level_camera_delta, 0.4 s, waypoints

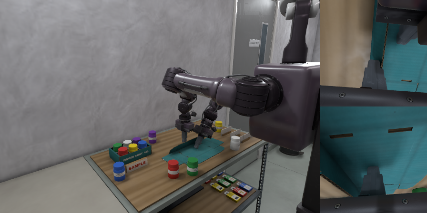R 203 526 1044, -45 81 -36, 62 0 -78, 0. L 132 491 1052, -1 100 1, 63 1 -78, 0. Base. Camera 553, -1 26 97, 100 2 0

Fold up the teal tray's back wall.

R500514498501501499500 L509511489499500499500
